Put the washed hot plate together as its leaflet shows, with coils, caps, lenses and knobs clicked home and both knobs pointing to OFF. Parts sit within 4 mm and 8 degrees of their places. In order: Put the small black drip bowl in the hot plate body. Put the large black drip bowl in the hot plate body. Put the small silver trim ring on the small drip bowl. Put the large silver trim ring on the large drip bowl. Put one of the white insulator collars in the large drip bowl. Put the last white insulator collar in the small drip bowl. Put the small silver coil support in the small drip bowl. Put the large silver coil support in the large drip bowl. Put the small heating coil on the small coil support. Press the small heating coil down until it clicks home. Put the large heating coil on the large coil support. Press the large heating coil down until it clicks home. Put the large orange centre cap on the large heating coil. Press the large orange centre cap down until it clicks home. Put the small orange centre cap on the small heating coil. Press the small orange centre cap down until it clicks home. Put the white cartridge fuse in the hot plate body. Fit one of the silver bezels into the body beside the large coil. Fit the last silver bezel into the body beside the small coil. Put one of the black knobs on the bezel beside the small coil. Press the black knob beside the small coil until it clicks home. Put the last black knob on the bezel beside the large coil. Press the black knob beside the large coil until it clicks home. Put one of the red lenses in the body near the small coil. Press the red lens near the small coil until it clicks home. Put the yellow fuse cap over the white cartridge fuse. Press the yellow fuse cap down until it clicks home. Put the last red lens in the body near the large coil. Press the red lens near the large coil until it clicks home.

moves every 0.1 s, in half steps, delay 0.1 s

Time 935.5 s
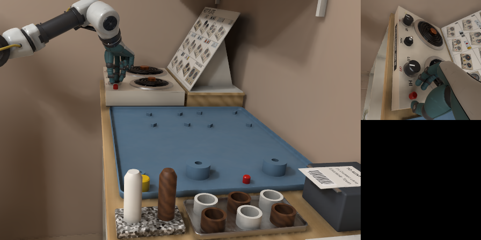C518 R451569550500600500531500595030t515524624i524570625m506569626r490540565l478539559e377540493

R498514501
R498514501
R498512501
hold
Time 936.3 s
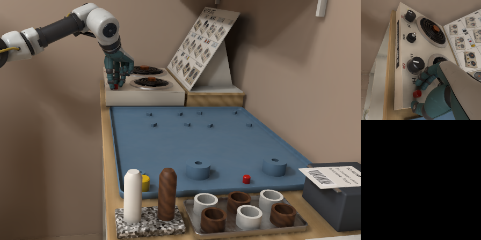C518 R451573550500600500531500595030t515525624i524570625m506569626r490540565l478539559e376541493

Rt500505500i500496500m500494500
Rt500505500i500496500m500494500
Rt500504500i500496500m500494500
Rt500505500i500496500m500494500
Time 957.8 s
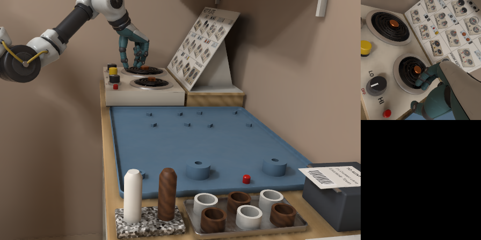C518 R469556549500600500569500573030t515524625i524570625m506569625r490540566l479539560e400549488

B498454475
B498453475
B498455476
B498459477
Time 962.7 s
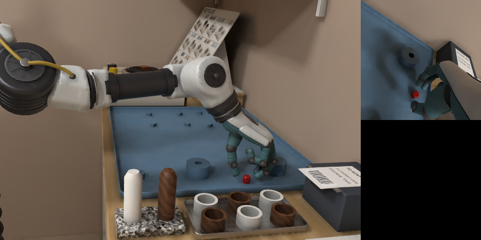C518 R539586426500600500600500504023t515528625i524566625m506566625r490540566l479539560e436537406

R498506501t500505500i500495500m500495500
R498502501t500504500i500495500m500495500
Rt500505500i500495500m500495500
Rt500505500i500495500m500495500
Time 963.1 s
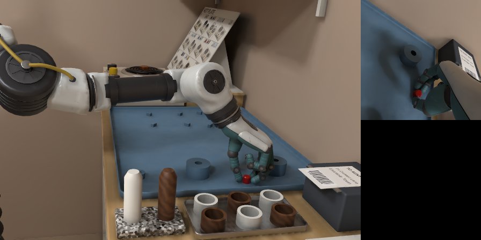C518 R539587426500600500600500503012t515533625i524560625m506560625r490540566l479539560e435538406

Rt500503500i500495500m500495500
Rt500503499i500499500m500499500
Rt501508497i499498498m500499498r500500498l500500499
Rt501511496i499497498m500498498r500500497l501500497
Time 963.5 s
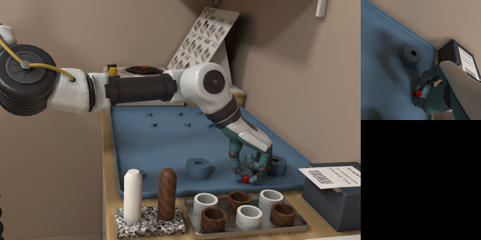C518 R539587426500600500600500503010t515534625i524559626m506559626r490540566l479539560e435538406

Rt501509497i499496498m500496498
Ri499494499r500500497l501501497
Rt500507498r500500497
Rl500500498
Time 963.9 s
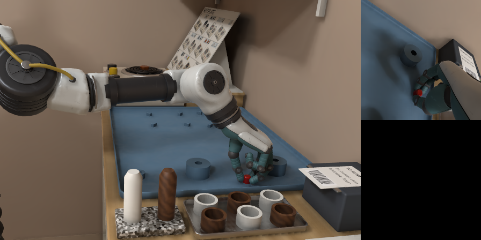C518 R539587426500600500600500503008t515536624i524559626m506559625r490540562l479540556e435538406

Rt500508498i499495498r500500497l500500498
hold
R497486503r500501497l500501498
R495470504
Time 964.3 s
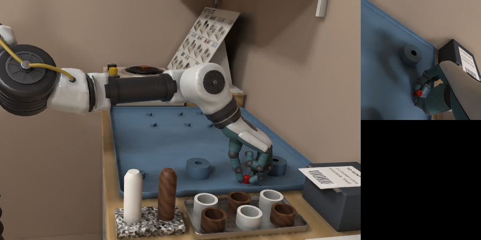C518 R539587426500600500600500503008t515535624i524558625m506559625r490540559l479540554e435538406

R491452519502498499500r500501498l500501498
R483442544502494499500
R472442572500490500500
R465446593500488500500r500501499l500501499
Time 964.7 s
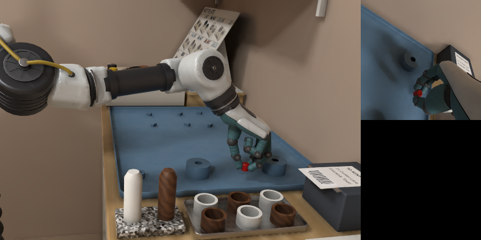C518 R537578432501600500600499506008t515535624i524559625m506559625r490541557l478541552e435537405

R462452602500488500500
R461456606500488500500
R462458608500488500500r499501499
R462460608502488499500
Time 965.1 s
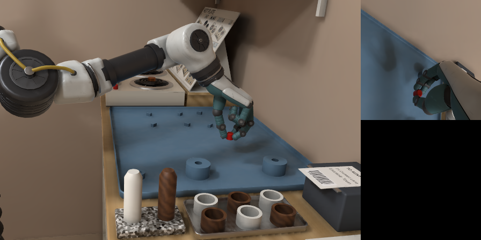C518 R529570452501600500599499514008t515535624i524559625m506559625r490542556l478542551e434542416

R460460609502488499500
R459460607500486500500
R460460604500486500500
R463462598500488500500
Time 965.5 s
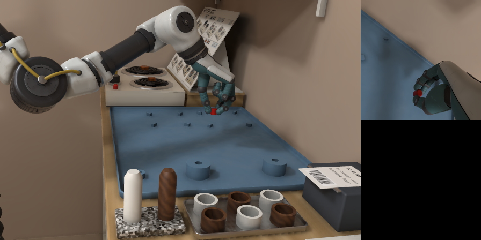C518 R521562474501600501597499523008t515535624i524559625m506559625r490543556l478542551e432546434

R468468586502492499500
R476474563502494499500
R483484538
R492490517500498500500
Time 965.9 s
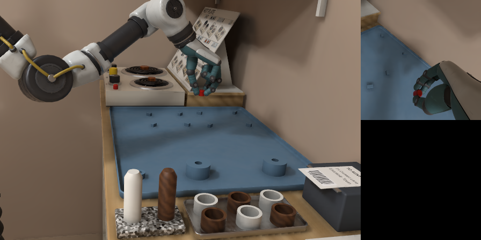C518 R516557489501600502596498528008t515535624i524559625m506559625r490543556l478542551e430546447

hold
hold
hold
hold
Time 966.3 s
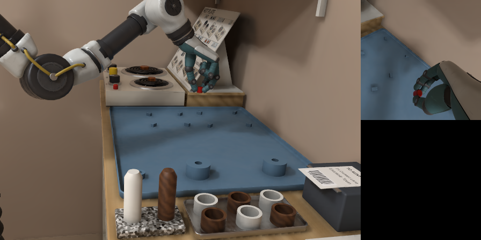C518 R516557490501600501596499529008t515535624i524559625m506559625r490543556l478542551e430546448

B501501506
B504503517
B507506530
R497498505 B509508542
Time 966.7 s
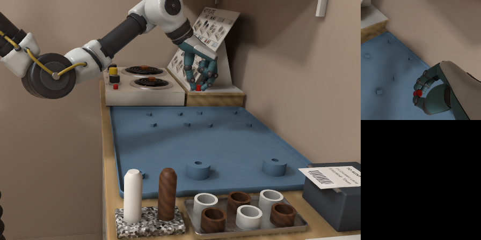C518 R514556500501600502594499533008t515535624i524559625m506559625r490543556l478542551e431546454

B511510552
B513511559
Rt502509498 B515513566
B516514571
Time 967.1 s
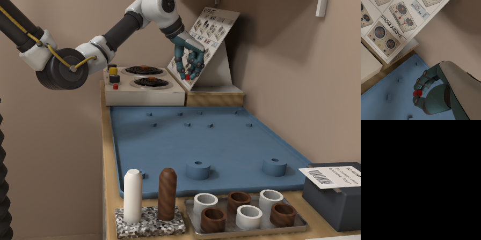C518 R505557537500600502587499550008t515535624i524559625m506559625r490543556l478542551e432546477

B516514576
B516514576
B516515575
B515514570
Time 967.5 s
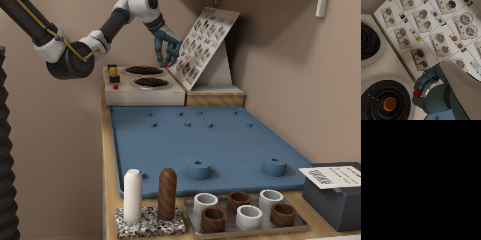C518 R484557582500600502573499568008t516536625i524559625m506559625r490543556l478542551e427546506

B514512565
B512511558
B510509549
B508507537
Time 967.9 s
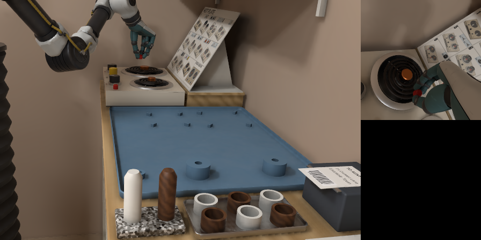C518 R461557612500600501560499580008t516536625i524559625m506559625r490543556l478542551e418546527

B506505528
B504503515
Rt500508497
hold
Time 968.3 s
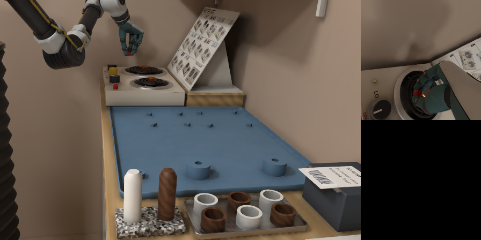C518 R453557621500600502555499583008t516536625i524559625m506559625r490543556l478542551e415546533

hold
hold
hold
R482500509
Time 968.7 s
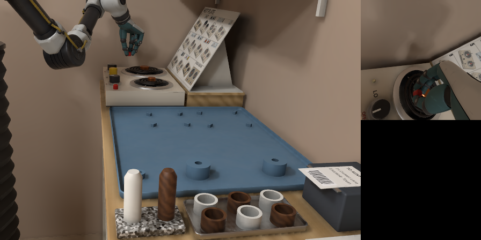C518 R453557620500600502555499583008t515535624i524559625m506559625r490543556l478542551e415546533

R466506520500496500500
R443512534500494500500
R429516544502492499500
R424526546501490498500
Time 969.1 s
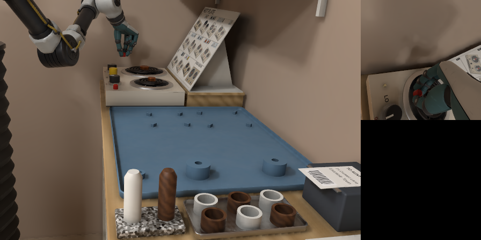C518 R444560626499600502552499585008t515535624i524559625m506559625r490543556l478542551e406546537

R429534543501490498500
R450538528502492499500
R473536514
R492524502500498500500
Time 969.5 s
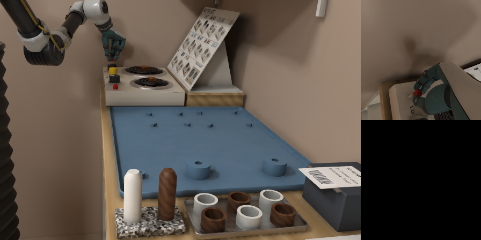C518 R434567633500600502548498588008t515535624i524559625m506559625r490543556l478542551e398547539

hold
hold
hold
R498502499
R498508501499500498500
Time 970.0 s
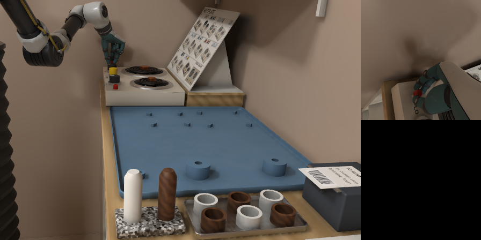C518 R434569633500600502547498588008t515535624i524559625m506559625r490543556l478542551e398547539

R499510498
R498508499
R498508499
R498508499
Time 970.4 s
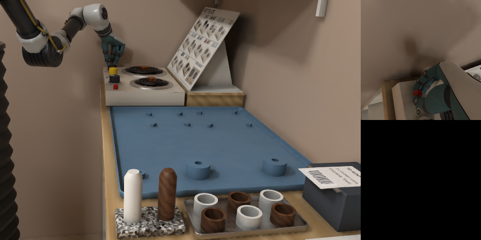C518 R434571633501600502547498588008t515535624i524559625m506559625r490543556l478542551e397547539

hold
hold
hold
Rt500506498i499497499m500497499
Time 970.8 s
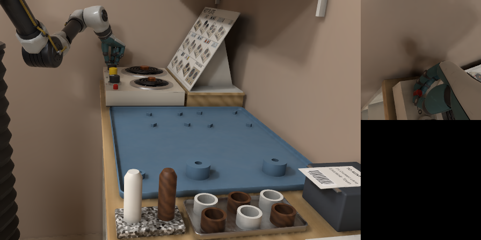C518 R434573633501600502547498588008t515535624i524559625m506559625r490543556l478542551e397547538

Rt500502500i500499500m500499500
Rt500499500i500501500m500501500
Rt500497500i500503500m500503500
Rt500496500i500505500m500505500
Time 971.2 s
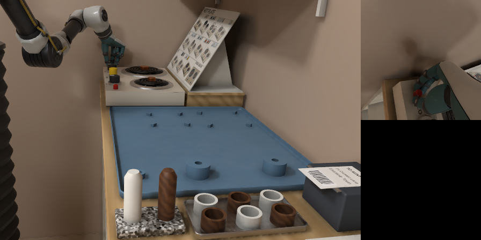C518 R434573633501600502547498588012t515533625i524560625m506560625r490543556l478542551e397547538

Rm500504500
Rt500497500m500502500r500499502l500499501
Rr501497503l501498504
Rr500498506l500499503
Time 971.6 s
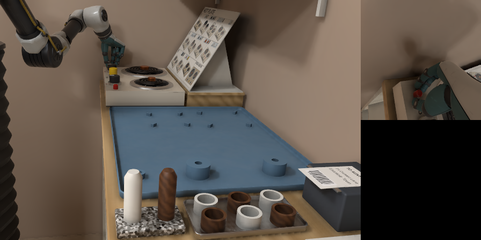C518 R434573633501600502547498588019t515530625i524564626m506564625r490541558l478541552e397547538

Rr500499504l501498505
R498494499r500500503l500500503
R498488499r500500502l500500503
R498480499m500501500r500500502l500500502
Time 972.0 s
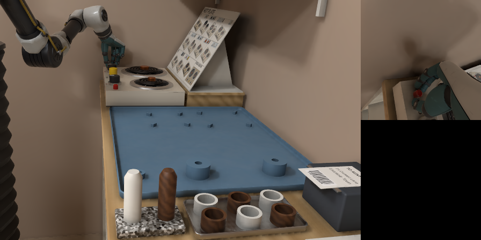C518 R434572633501600502547498588019t515530624i524564626m506564625r490540562l478540557e397547539

R497474497r500500502
R498472492498498501500r500500502
R500478484r500500502l501500501
R500488477498500501500r500500502
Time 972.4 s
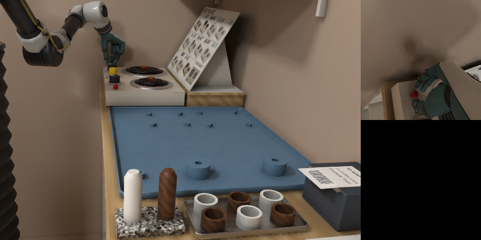C518 R434568632500600501547499589020t515530624i524564626m506565625r490540565l478540558e398547539

R500498477
R500504484l500499501
R498508492
R497508497
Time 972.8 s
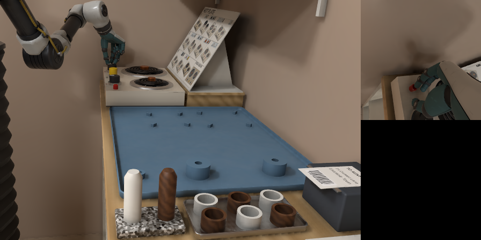C518 R434569629500600501547499588020t515529624i524564626m506565625r490540566l479539560e398549537

R498506499
hold
R497502497498500501500
hold
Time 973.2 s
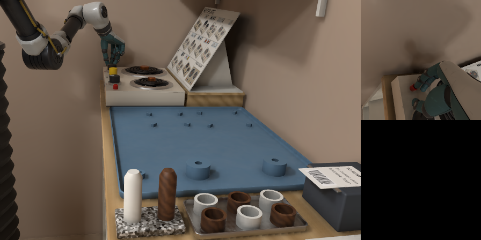C518 R434569629500600501547499588020t515529624i524564625m506565625r490540566l479539560e398549536

hold
R498514499
R498524499
R497536497
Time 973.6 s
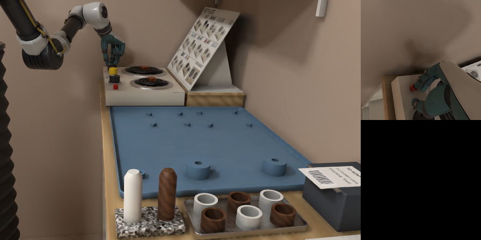C518 R434570629501600502547498588019t515529624i523562625m506565625r490540566l479539560e398549536

R496544493i500503501
R496550493
R495554491i501505502
Ri501506503
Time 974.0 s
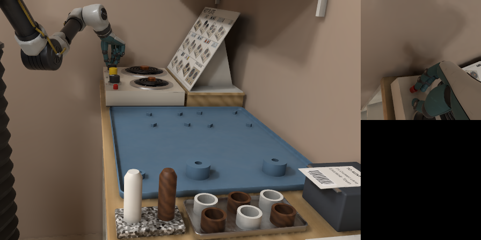C518 R434570630501600505547495588018t515529624i523560623m506565625r490540566l479539560e399549536

R495550491i501508504
R495536491
R495522491i501510504
R495510491i502510504
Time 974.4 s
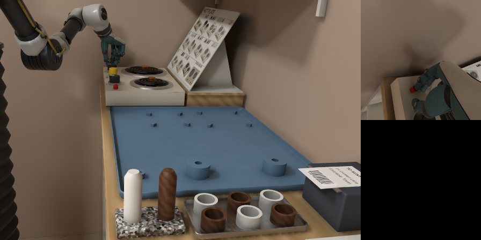C518 R434570629501600504547496588019t515529624i523562625m506565625r490540566l479539560e399549536

R496500495i502510503
R497500497
R498500499
Ri501507501
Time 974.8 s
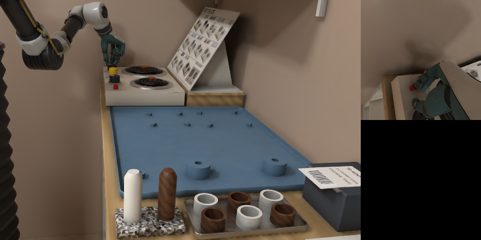C518 R434569629500600501547499588020t515529624i524565627m506565625r490540566l479539560e399549536

hold
Ri500505500
R498498499i500504500
R498490499i500503500
R497478497t500495500i500507499m500505500
R496464493i500502499
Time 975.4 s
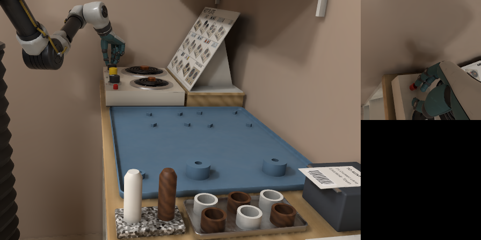C518 R434569629500600500547500588023t515529624i524570627m506565625r490540566l479539560e399548537

R490452480i499499499
R485440463m500501500
R478434444i500497500
R474432428
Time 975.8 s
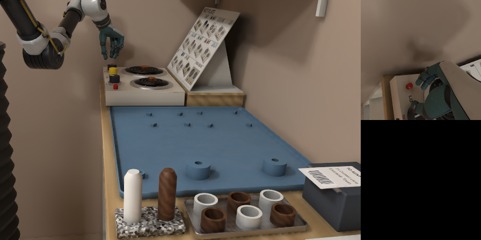C518 R433559624500600500547500588030t514525624i523570625m506570625r490540566l479539560e398549536

R469434419
R468436415
R469442417
R472446423
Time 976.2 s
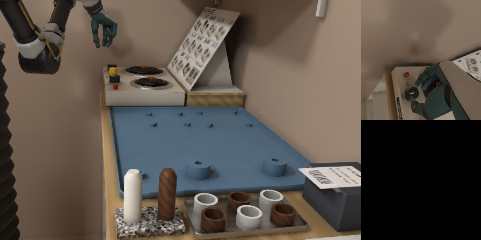C518 R427546608500600501547499588030t514525624i524569626m506569625r490540566l479539560e396552532

R476454434
R482464451
R488478470
R492488488
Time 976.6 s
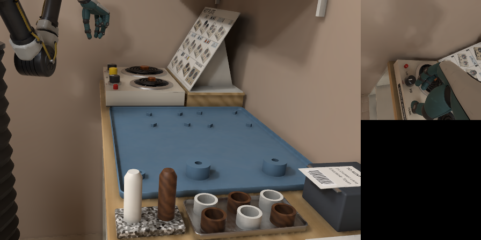C518 R424539596500600501547499588030t514525624i524569626m506569625r490540566l479539560e394553531

hold
hold
hold
hold
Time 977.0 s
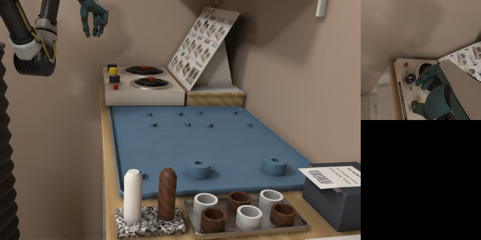C518 R423538595500600500547500588030t514525624i524569626m506569625r490540566l479539560e394553532

hold
hold
hold
hold
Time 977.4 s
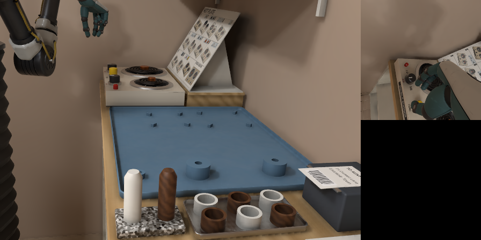C518 R423538595500600500547500588030t514525624i524569626m506569625r490540566l479539560e394553532

hold
hold
hold
hold
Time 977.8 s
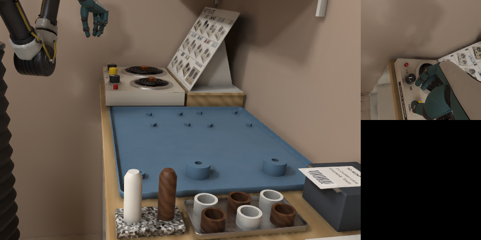C518 R423538596500600500547500588030t514525624i524569626m506569625r490540566l479539560e394553532

done
